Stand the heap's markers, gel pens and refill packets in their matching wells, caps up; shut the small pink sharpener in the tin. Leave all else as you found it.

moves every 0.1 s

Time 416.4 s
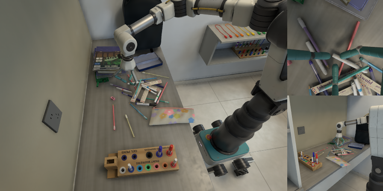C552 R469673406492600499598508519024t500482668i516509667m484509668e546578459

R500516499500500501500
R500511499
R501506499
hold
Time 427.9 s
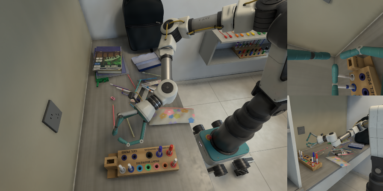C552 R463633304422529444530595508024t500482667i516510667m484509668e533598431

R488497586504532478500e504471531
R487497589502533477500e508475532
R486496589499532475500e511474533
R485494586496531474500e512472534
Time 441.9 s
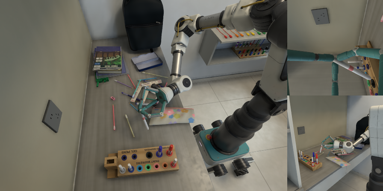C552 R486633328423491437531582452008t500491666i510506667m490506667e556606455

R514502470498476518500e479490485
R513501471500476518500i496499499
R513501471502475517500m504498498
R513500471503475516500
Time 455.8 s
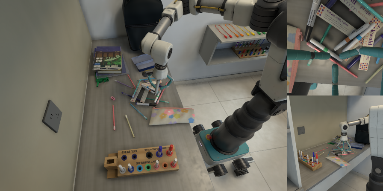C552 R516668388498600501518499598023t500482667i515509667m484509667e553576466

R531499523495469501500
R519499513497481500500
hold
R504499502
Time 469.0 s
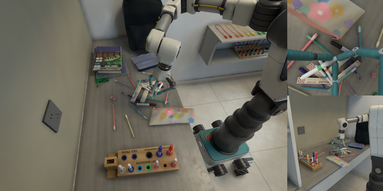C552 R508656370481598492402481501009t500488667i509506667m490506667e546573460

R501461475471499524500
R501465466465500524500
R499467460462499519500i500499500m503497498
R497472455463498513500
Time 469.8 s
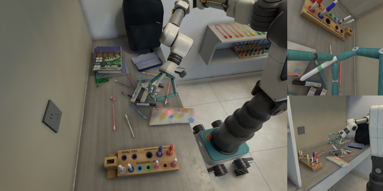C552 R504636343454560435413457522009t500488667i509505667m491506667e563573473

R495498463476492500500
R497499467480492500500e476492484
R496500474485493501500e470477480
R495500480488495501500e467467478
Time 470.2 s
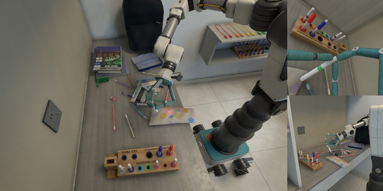C552 R502634330461538416410463525009t500488667i509505667m491506667e557573469

R496501480489494501500e465468473
R495502473486490501500
R493503464483485501500
R492504457482480501500
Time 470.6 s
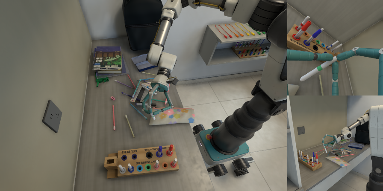C552 R500634323467527409409465522009t500488667i509505667m491506667e543565458

R491504453483476502500
R491503448484472503500
R492503444487469504500
R493503439491466506500
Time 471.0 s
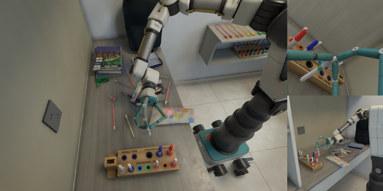C552 R497634305498506400406465500009t500488667i509505667m491506667e527566433

R495503439496465507500
R497502442498469507500
R501503448499475506500
R505504458498485504500
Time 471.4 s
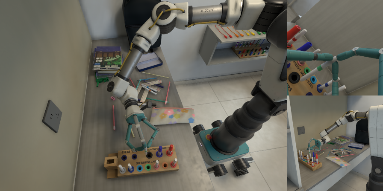C552 R498636286534503406415457468009t500488667i509505667m491506667e518571401

R508504468
R507503479
R506501488
R503500494
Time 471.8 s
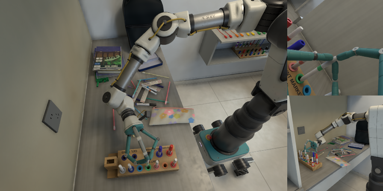C552 R500637278540502409418456463009t500488667i509505667m491506667e518575392

hold
hold
hold
R501500499498500499500
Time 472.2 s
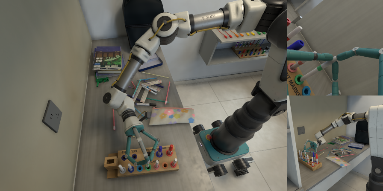C552 R500637277540502408418455464009t500488667i509505667m491506667e518575392

hold
R501501499497500498500
R501501499497500498500
R502501500497500498500
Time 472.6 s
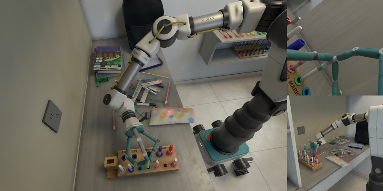C552 R500637277540498408417456465009t500488667i509505667m491506667e518577391

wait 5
R502499499
hold
hold
R502499499
hold
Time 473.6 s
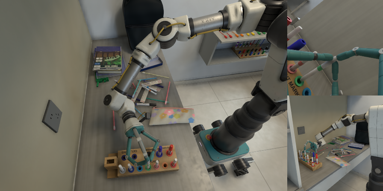C552 R500638277540496408417456466009t500488667i509505667m491506667e519579391

R502499500
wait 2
R502500500
R502502500
R502505500e501505493
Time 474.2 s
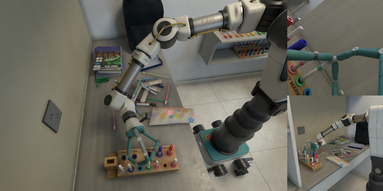C552 R500638277540496408417456466009t500488667i509505667m491506667e519579391

R501506500
R501506499
R501505499
R501505500
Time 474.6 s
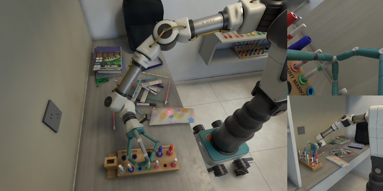C552 R500640277540496408417456466009t500488667i509505667m491506667e519580389

R501506500
R501506500
R501506500
R501506499
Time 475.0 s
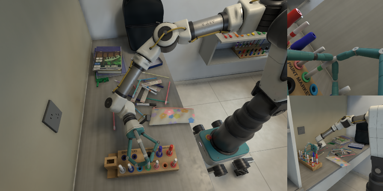C552 R500643278540496408417456466009t500488667i509505667m491506667e519582389

R502505499
R502505499
R502505500
R501505500t500501500m501499499
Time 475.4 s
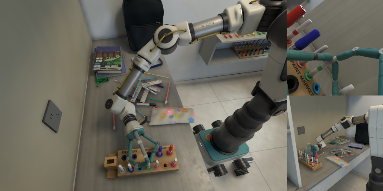C552 R500645278540496408417456466009t500488667i509505667m491506667e520584388

Rt500499500i499500500m501500500
Ri501501500m499500500
Rt500498500i502501500m498501500
Rt500498500i503501500m497501500
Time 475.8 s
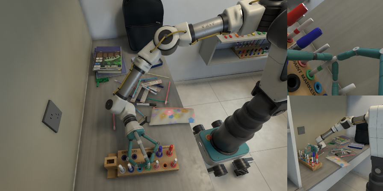C552 R500646278540496408417456466013t500486667i511506667m489506668e520585387

Rt500497500i503501500m497502500
Ri504502500m497502500
Rt500498500
hold
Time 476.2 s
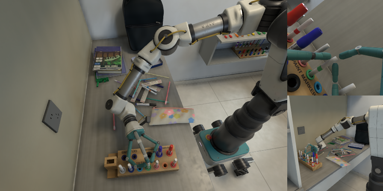C552 R500646278540496408417456466020t500484667i515508667m486508668e520585387

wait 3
R500498503
R498496508
R494494516
R491493523501500500500
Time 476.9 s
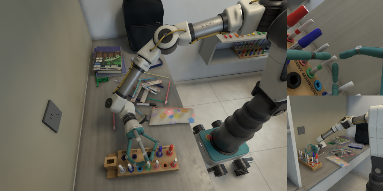C552 R499645280540496408417456466021t500483667i515509667m486508668e520584389

R490492530503503500500
R489492536504508500500
R492493541502519499500
R496495543499529499500t500499500m499501500
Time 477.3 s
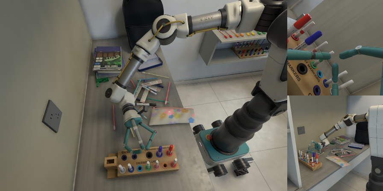C552 R495643291532499405414457471021t500483667i515509667m486508668e519579401

R498497544500534499500
R499496545504534501500m499500500
R498496546510532503500
R498495546515530504500
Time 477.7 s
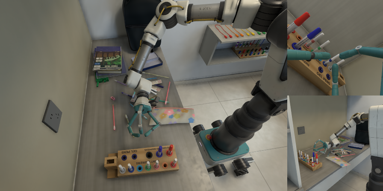C552 R491643305494502400410457505023t500482667i515509667m484509668e526575431

R497495547519527506500e537485570
R497495546522524506500
R496495544525520507500
R497495540526516506500
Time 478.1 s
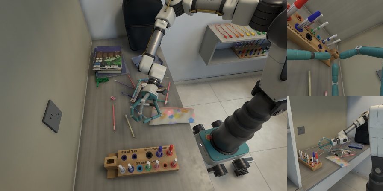C552 R488642321464523410417449520023t500482667i515509667m484509668e540572453

R498496532523511505500
R501497524518506504500e541536532
R501498520515504503500e534534522
R499496518514503504500e524521514
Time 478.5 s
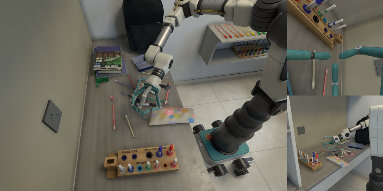C552 R486643332454541421421441515023t500482667i515509667m484509668e554582465

R496495522518504504500
R494494528524504504500
R491495537531504503500
R489496545537503502500
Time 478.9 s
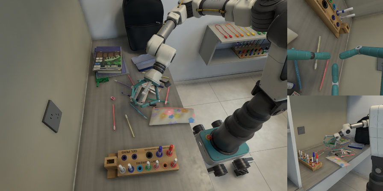C552 R485643340450554432423436506023t500482667i515509667m484509668e558582468

R487502551541502497500
R485510555543501490500
R483519556541501477500
R481526555537502463500
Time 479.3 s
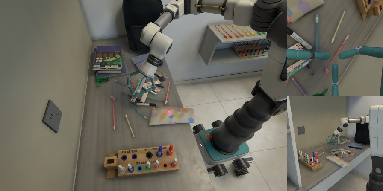C552 R480648362455584468418448477023t500482667i515509667m484509668e552577464

R483531547529505458500
R487535537520508462500
R493533524512508474500
R497526514
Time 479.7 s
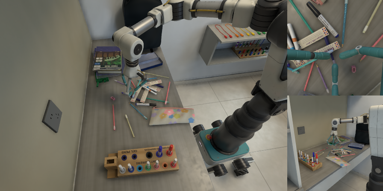C552 R477660378495600494403493475023t500482667i515509667m484509668e539579450

R500516506503503495500
hold
hold
hold
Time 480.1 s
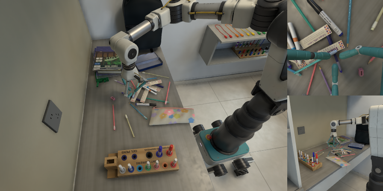C552 R477665380499600496403499477023t500482667i515509667m484509668e537581448

hold
R501502499
R501506499
R502512499
R502517498
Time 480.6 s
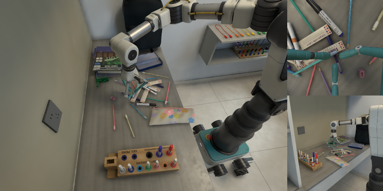C552 R477666380499600496403498477023t500482667i515509667m484509668e537582448

R501520498
R501521498
R501518499
R501513499
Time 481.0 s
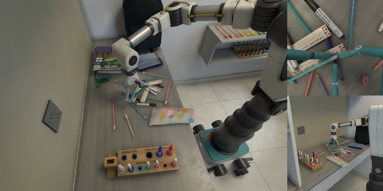C552 R477674379499600497403499477023t500482667i515509667m484509668e537584446

hold
R501502499
hold
Rt500502500i498499500m503499500
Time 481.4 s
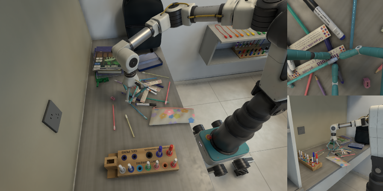C552 R477676379499600496403498477023t500482667i515509667m484509668e537585446

R501499500t500505500i496498500m505498500
Ri496498500m505498500
Rt500504500i496498500m504497500
Rt500504500i496498500m504497500
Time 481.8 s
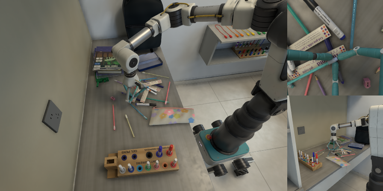C552 R477676379499600496403498477012t500487667i511506667m490506668e537585446

Rt500504500i496498500m504497500
Rt500499500i499500499m501499499
Rt500501499i497498498m504498497
Rt500502498i497498497
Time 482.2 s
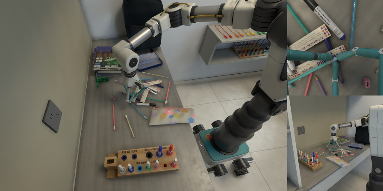C552 R477676379499600496403498477008t500488667i509505667m492505667e537585446

Rt500504498i497498498
hold
Rm502497498
Rt500502499
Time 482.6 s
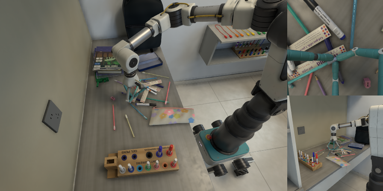C552 R477676379499600496403498477007t500489666i508505667m492505667e537585446

hold
hold
hold
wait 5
R501495499
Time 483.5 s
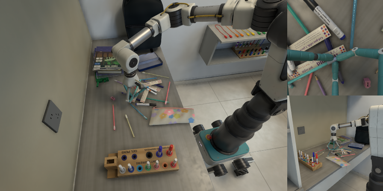C552 R477676379499600496403498477007t500489666i508505667m492505667e537585446

R501491500
R501486500
R500483501
R498485506501500500500
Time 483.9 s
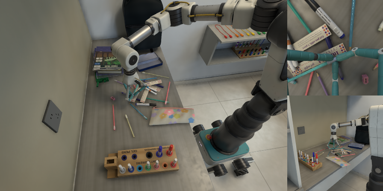C552 R477672380499600496403498477007t500489666i508505666m492505667e537584447

R495489513502500500500
R492494520
R490497524502500500500
R490500523502500500500
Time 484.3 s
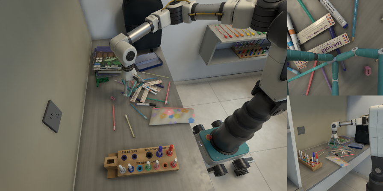C552 R475670385499600498403499477007t500489666i508505666m492505667e538582448

R491504521503500500500
R494510513t500503499i499499500m502496498
R498515507
R500515502
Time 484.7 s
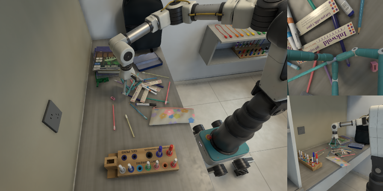C552 R472674391500600501403500477007t500489667i508505667m492505667e538583449

R501513500500500500500t500502499m502497499
Rt500501500i500499500m501499500
R501503499t500499500i501500500m500501500
Rt500498500i501501500m499501500
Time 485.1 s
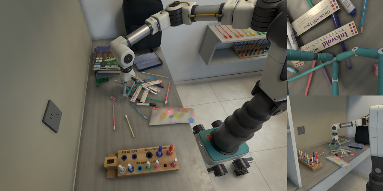C552 R472677391500600500403500477008t500489667i508505667m491505668e538584448

Rt500498500i502502500m498501500
Rt500497500i502502500m497501500
Rt500495500i506503500m494503500
hold
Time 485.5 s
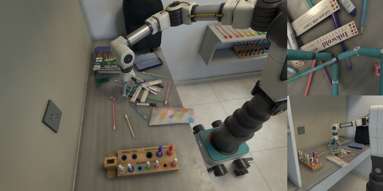C552 R472677391500600500403500477019t500484667i513508667m486508668e538584448

Ri504502500
hold
hold
Rt500499501
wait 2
R501494500
R501489499
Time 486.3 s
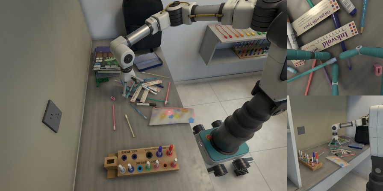C552 R472676391500600500403500477023t500481668i515509667m485509668e538584448

R502481499
R505476498501502500500e500488504
R517473497503510500500
R532474494506519499500
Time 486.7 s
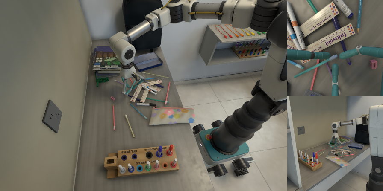C552 R473670391500600501402500480023t500481668i515509667m485509668e539581449

R548481491510529500500
R558489489513536501500t500501499m501500499
R564496489514540502500t500503498i497498499m504498498
R566500488515541504500t500501500i499499500m501500500
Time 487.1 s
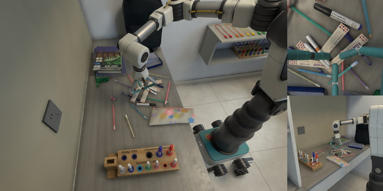C552 R493666388502599515402498522019t500483666i514508667m487508667e539579451

R562503489514539505500t500502499i498499499m502499499
R554505490512534505500t500500501i501501501m499501501
R537505493508523504500
R522505496505513502500t500499501
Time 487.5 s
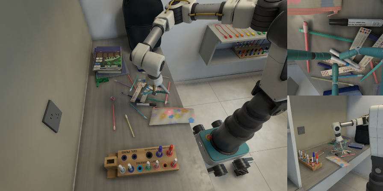C552 R510667386504596527416489553020t500483667i514508667m486509667e538582448

Rm499500500
hold
hold
hold
R501502500
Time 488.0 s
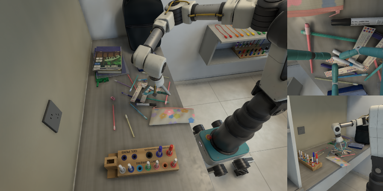C552 R511668385505596528418488556021t500483667i515509668m485508667e538583447

R502505500500501499500
R503511502
R504516503
R504520505
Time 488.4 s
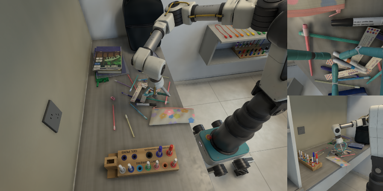C552 R511672386506596528418489556021t500483667i515509668m485508667e538584447

R503520505
R502516505
R502512503
hold
